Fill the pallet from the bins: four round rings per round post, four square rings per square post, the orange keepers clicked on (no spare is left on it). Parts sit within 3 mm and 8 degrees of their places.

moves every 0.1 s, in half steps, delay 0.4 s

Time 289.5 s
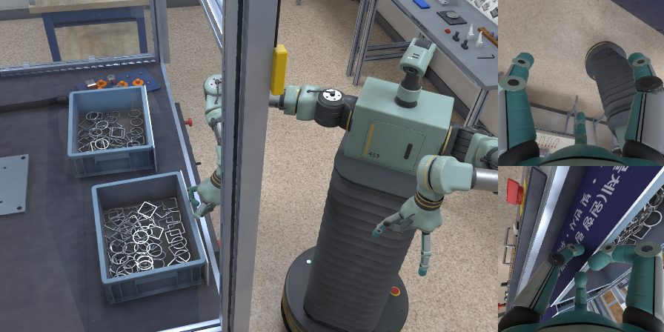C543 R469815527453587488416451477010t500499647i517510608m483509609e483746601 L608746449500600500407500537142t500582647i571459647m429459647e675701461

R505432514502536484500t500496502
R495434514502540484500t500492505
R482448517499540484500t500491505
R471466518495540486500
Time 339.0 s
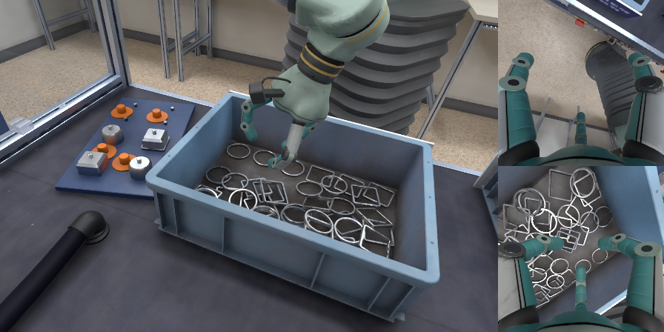C541 R519583354466594504499495600057t500463638i531518638m468518638e480518388 L678514400500600500417500444142t500582647i571459647m429459647e707468463

Re504506496
hold
hold
hold
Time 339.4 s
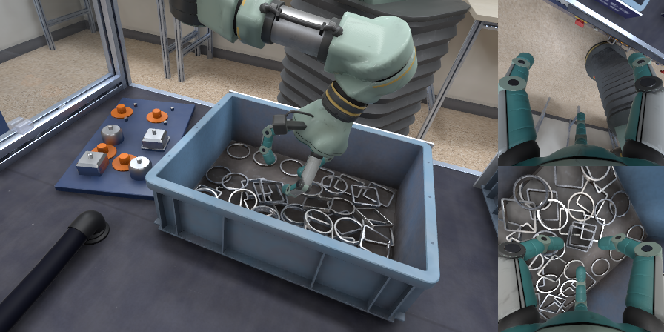C541 R524590352463593506505496600057t500463638i531518638m468518638e485526384 L678514401500600500417500444142t500582647i571459647m429459647e707469463

hold
hold
R490516506500500498500
R482534505502502494500
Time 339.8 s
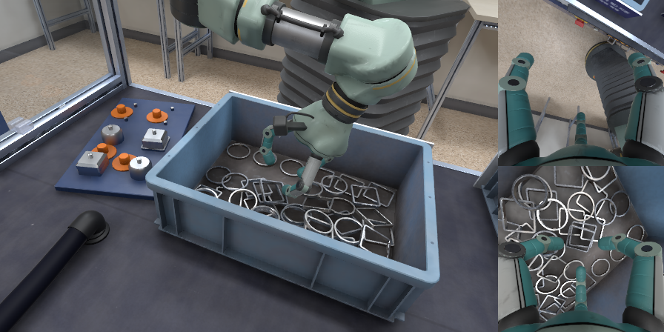C541 R524590352463593506505495600057t500463638i531518638m468518638e485526383 L678514400500600500417500444142t500582647i571459647m429459647e707468463

R478542505
R482536503500502494500
R486528504
R490520504500500498500
R494512504
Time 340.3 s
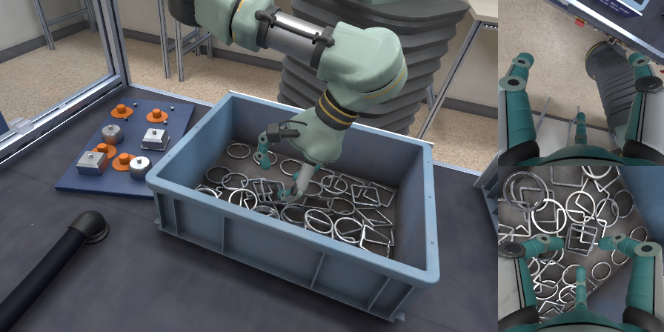C541 R521595352465593507505494600057t500463638i531518638m468518638e483526385 L678514401500600500417500444142t500582647i571459647m429459647e707468463

R498506504
R498504504
Rt500501499i496498495m504498495
Rt500511496i489494495m511494495
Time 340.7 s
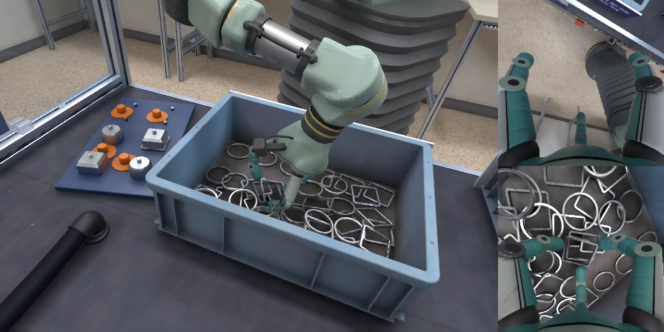C541 R519600352466594507506494600056t500465637i531518638m468518638e482526386 L678514401500600500417500444142t500582647i571459647m429459647e707468463

Rt500505498i499500500m501500500
Ri495497500m505497500
Ri493495499m507496499
Rt500503499i491494497m509495497
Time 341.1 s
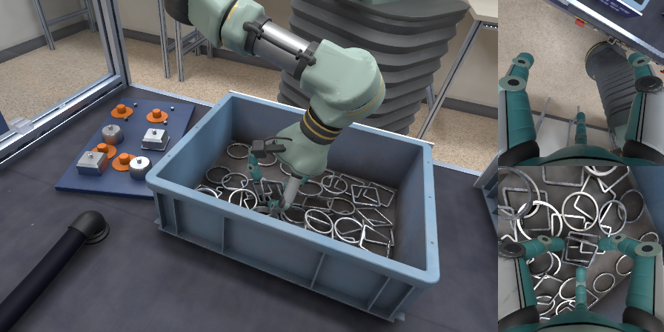C541 R519601352467594507505494600052t500467636i530517635m470517635e482526386 L678514401500600500417500444142t500582647i571459647m429459647e707468463

hold
R500498504
R500496502
R502496502
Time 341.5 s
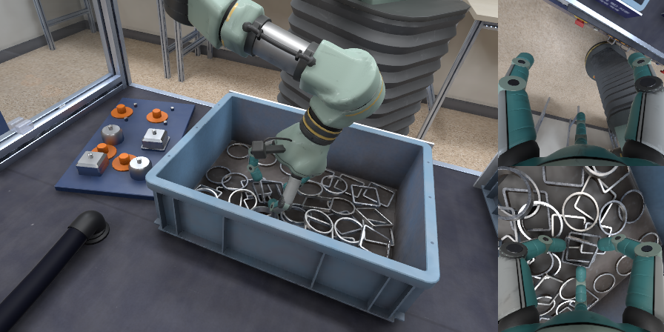C541 R519601352467594507505494600052t500467636i530517636m471517636e482526386 L678514401500600500417500444142t500582647i571459647m429459647e707468463

R502494502
hold
R502492504
R504488502t500506497i491494496
R504480502
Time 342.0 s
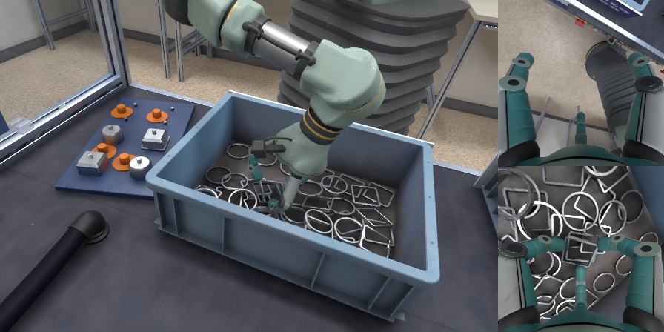C541 R519600352467594508506494600051t500466636i530517636m471516636e482526386 L678514400500600500417500444142t500582647i571459647m429459647e707468463

R502464504t500508497i490493496m509496497
R498450506i489493495m510495496
R488440510498506492500
R478440513494514486500t500510496i488492495m512494495
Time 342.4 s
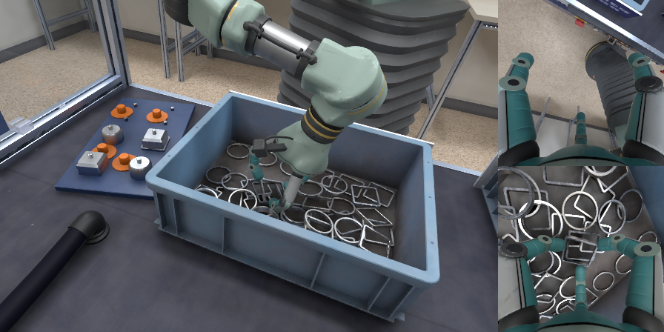C541 R519599352466594508506494600051t500466636i530517636m471516636e482526386 L678514401500600500417500444142t500582647i571459647m429459647e707468463

R465442521491520478500t500511495i487492494m513493493
R459442525491522476500
R455440527489524472500t500511494i485491492m513493493
R455442527489524472500t500512494i484490491m514493492
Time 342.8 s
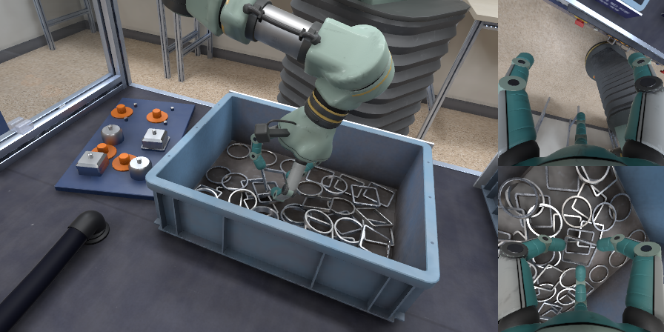C541 R519591353469595507507494600050t500467636i529516635m472515636e479518389 L678514400500600500417500444142t500582647i571459647m429459647e707468463

R459450525491522474500
R467458521493518480500t500513494i483489490m516492491
R480474513496512488500
Rt500514493i481488489m517491490
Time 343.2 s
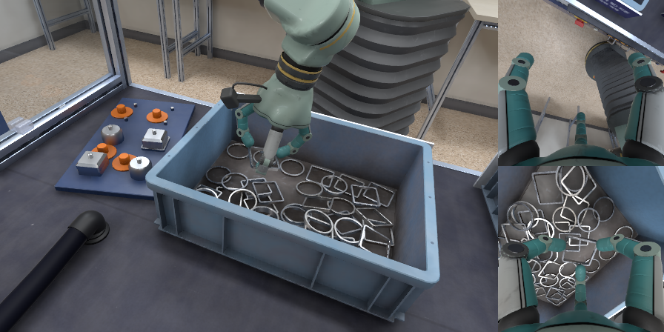C541 R511581357485599504521499598050t500467636i529516636m472515636e471494402 L677513401500600500417500444142t500582647i571459647m429459647e707469463

R498496502500500498500
Rt500516492i480487488m519490489
Ri479486487m520490489
hold
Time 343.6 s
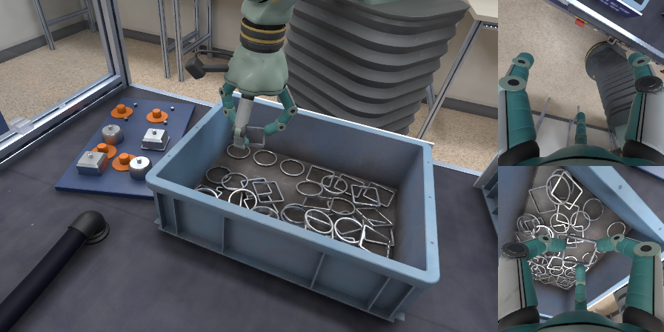C541 R506574360497600501531500595050t500467636i529516636m472515635e469487411 L678513401500600500417500444142t500582647i571459647m429459647e707469463

hold
hold
R484490511
R465482523
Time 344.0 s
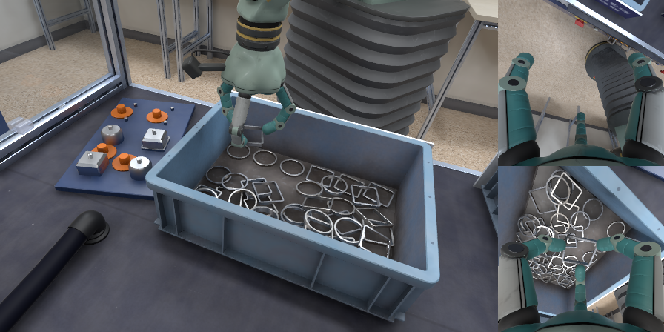C541 R506574360498600501531500595050t500467636i530516636m472515635e468487411 L678514400500600500417500444142t500582647i571459647m429459647e707469463

R437474540e488466558
R418474553500502500500e486462576
R404478559
R400488561500502500500
